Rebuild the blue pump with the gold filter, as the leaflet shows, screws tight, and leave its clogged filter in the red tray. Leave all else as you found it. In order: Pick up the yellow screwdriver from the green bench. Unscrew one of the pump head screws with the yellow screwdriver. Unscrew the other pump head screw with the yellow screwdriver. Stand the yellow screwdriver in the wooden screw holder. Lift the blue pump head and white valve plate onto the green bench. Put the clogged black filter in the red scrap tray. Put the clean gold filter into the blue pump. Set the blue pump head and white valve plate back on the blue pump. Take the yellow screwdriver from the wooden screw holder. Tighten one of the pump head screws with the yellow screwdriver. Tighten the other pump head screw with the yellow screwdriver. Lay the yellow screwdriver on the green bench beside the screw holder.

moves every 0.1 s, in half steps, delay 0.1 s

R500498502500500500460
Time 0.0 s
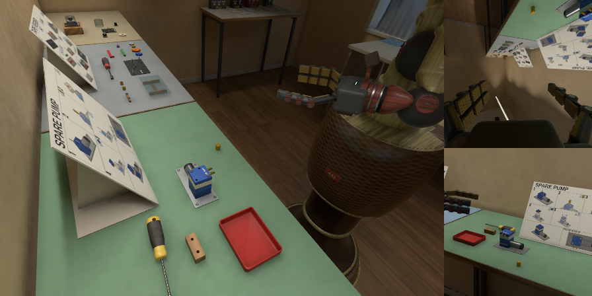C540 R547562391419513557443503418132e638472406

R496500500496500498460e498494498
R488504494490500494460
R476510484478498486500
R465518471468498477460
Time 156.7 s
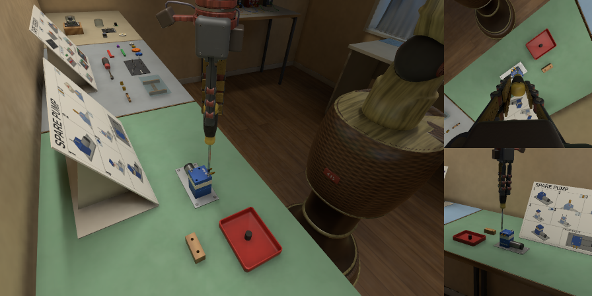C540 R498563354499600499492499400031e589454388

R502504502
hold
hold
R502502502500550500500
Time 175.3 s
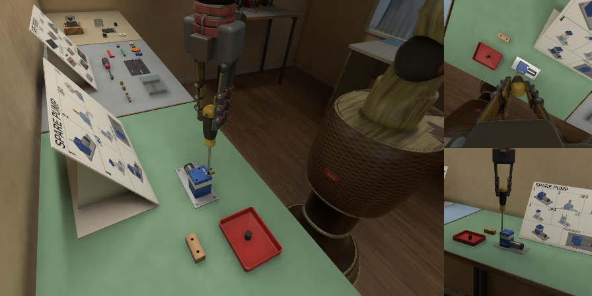C540 R498565354500600501426499567031e589454388

R504504502500626500500
R504504502500626500500
R504504502502626500500
R504504502500626500500
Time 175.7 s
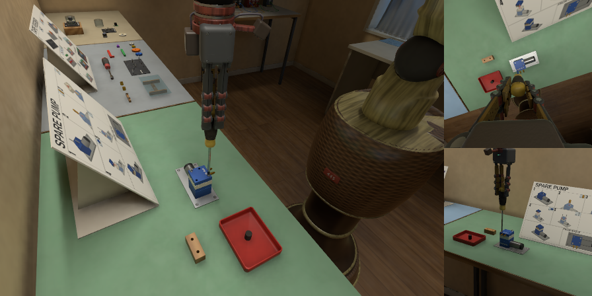C540 R498565354501600501503499600031e588455388

R504504502500626500500
R504504502500626500500
R504504502500626500500
R504504502500626500500
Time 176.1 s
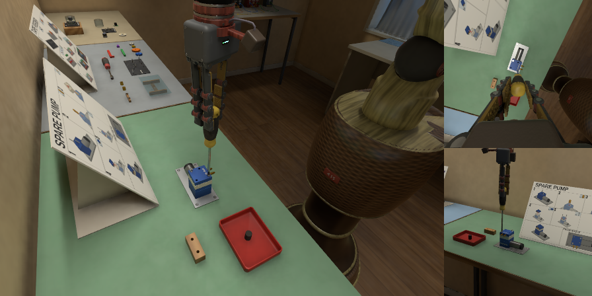C540 R498565354501600500578499563031e588455388

R504504502500626500500
R504504502500624500500
R504504502500624500500
R504504502498626500500
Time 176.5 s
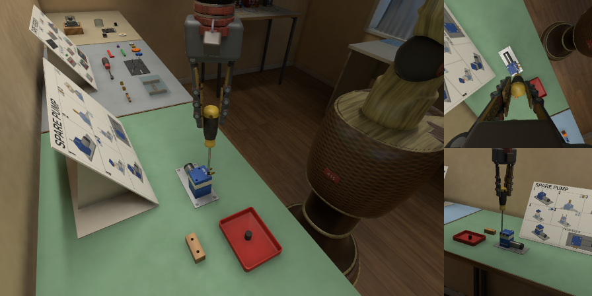C540 R498565354500600499598500482031e589454388

R504504502498618500500
R502498502500578500500
R502492500500526498500
R502490500500458498500
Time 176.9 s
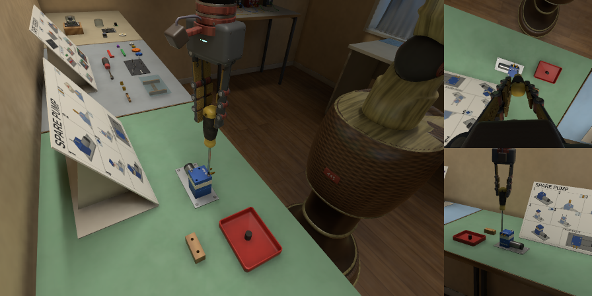C540 R498565354500600499575499434031e589454389

R504490502500406500500
R506494502498378500500
R504496502498372500500
R502498502500370498500
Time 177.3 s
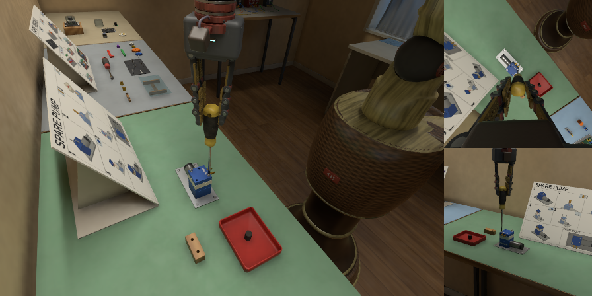C540 R499564354501600498600499502031e589454389

R502498502500372500500
R502498502500372500500
R502496502500372500500
R502496502500370500500
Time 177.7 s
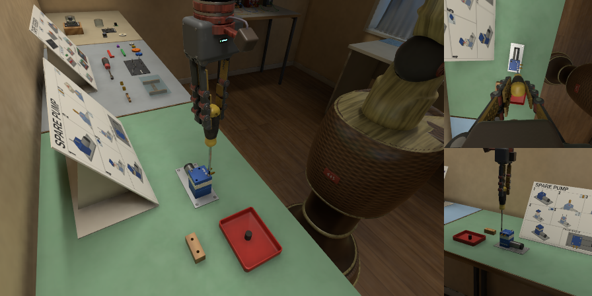C540 R499564354501600500561499579031e589454388

R502496502500370500500
R502496502500370500500
R502496502500372500500
R502496502500372500500
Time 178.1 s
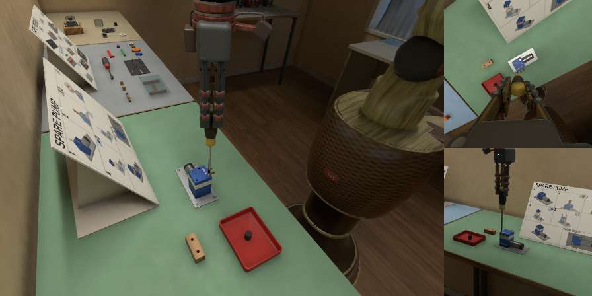C540 R499564354501600501476499597031e589454388

R502496502500372500500
R502496502500370500500
R502496502500370500500
R500498502500370500500
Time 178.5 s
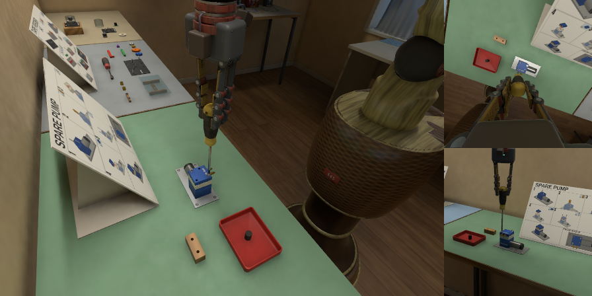C540 R499564354500600501409499542031e589454388

R500496500500372500500
R502496500500372500500
R502496500500374500500
R502496502500392500500
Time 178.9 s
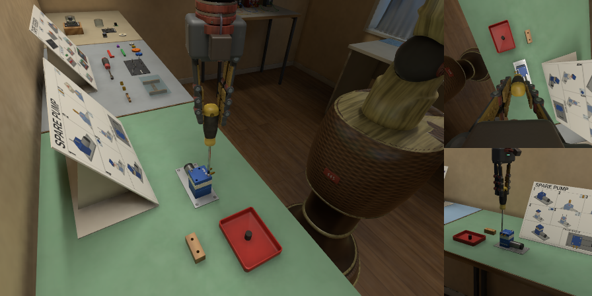C540 R498564354499600501410499456031e590454388

R502496502500416500500
R502496502500452500500
R502496500500480500500
hold
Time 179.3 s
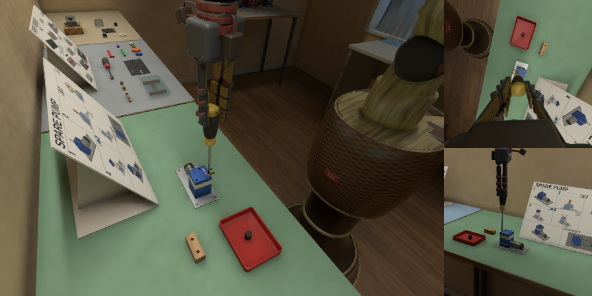C540 R498564354499600500435499424031e590454388

hold
hold
R502504502
R502510502
hold
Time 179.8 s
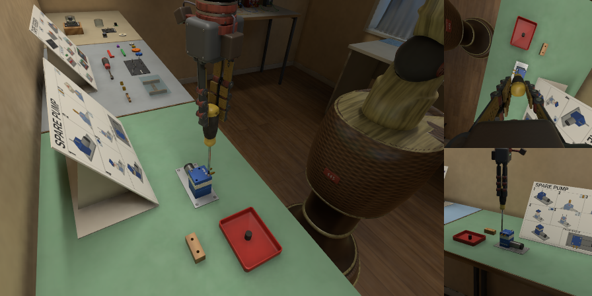C540 R498565354499600500435499424031e589454388

R502504502
hold
hold
R502504502500548500500
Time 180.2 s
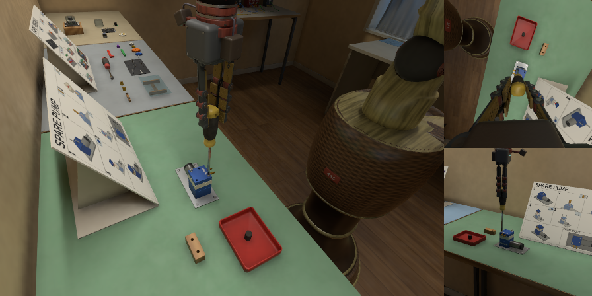C540 R498565354499600500435499424031e589454388

R502504502500596500500
R502504502500622502500
R502504502500624502500
R502504504500624502500
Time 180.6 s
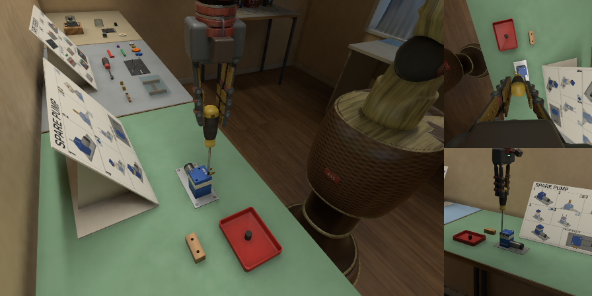C540 R498565354499600501401499487031e589454388

R502504504500626500500
R502504504500626500500
R504504502500626500500
R504504502500626502500
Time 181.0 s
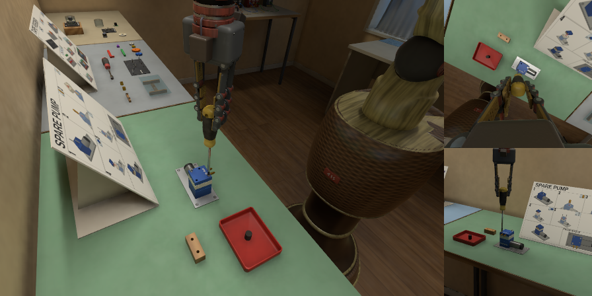C540 R498565354501600501426500567031e588455388

R506504502500626502500
R504504504500626500500
R504504504500626500500
R504504502500626500500
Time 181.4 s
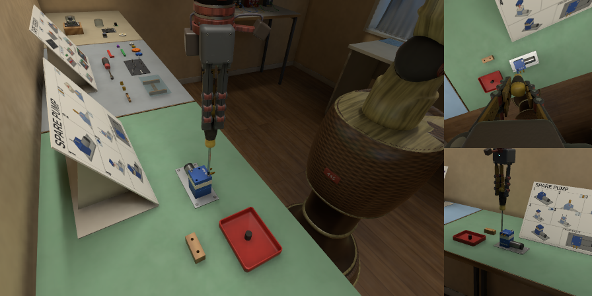C540 R498565354501600500503500600031e588455388

R504504502500626500500
R504504502500626500500
R504504502500626500500
R504504502500624500500
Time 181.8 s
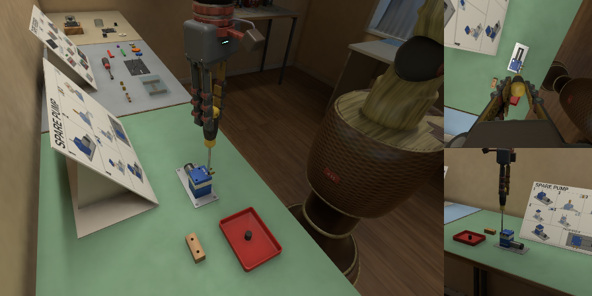C540 R498565354501600499578500563031e588454388

R504504502500624500500
R504504502500626500500
R504504500500626500500
R504504500500626500500
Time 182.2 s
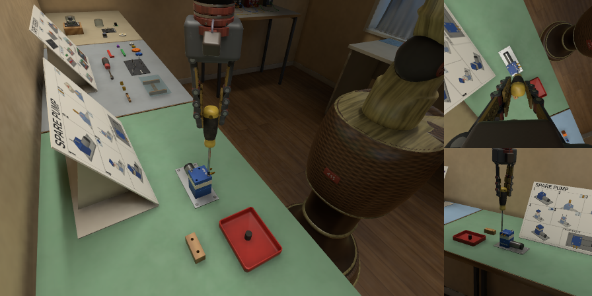C540 R498565354500600499598500482031e588454388

R504504502500618500500
R504498502500578500500
R502492502500526500500
R502490502500458498500
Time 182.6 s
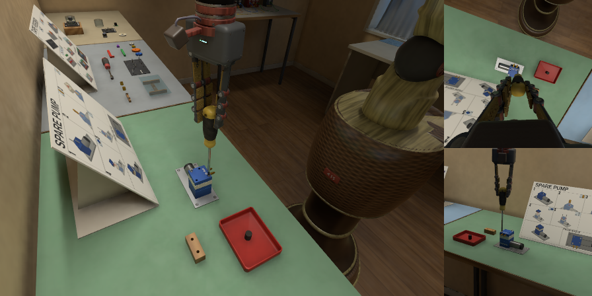C540 R498565354500600499575500434031e589454388

R504490502500406498500
R504494502498378500500
R504496502498372500500
R502496502500370500500
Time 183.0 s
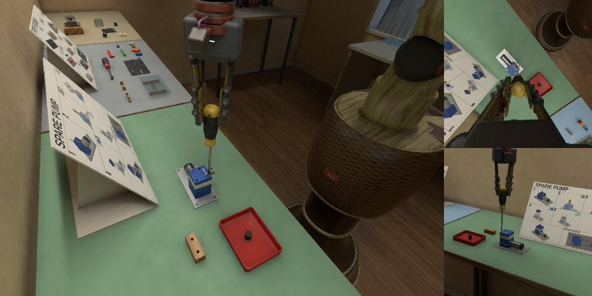C540 R499564354501600499600499502031e589454389

R502498502500370500500
R502498502500372500500
R502496502500372500500
R502496502500372500500
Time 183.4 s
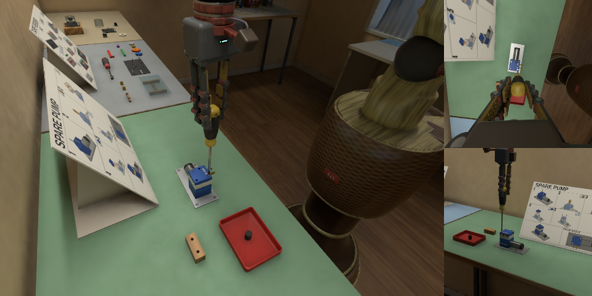C540 R499564354501600500561499579031e589454388

R502496502500370500500
R502496502500370500500
R502496502500372500500
R502496500500372500500
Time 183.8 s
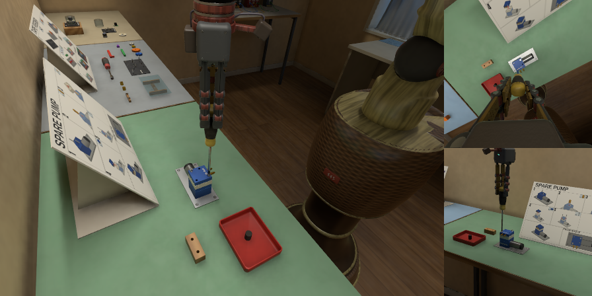C540 R499564354501600501476500597031e589454388

R502496500500370500500
R502496502500370500500
R502496502500372500500
R500496502500372500500
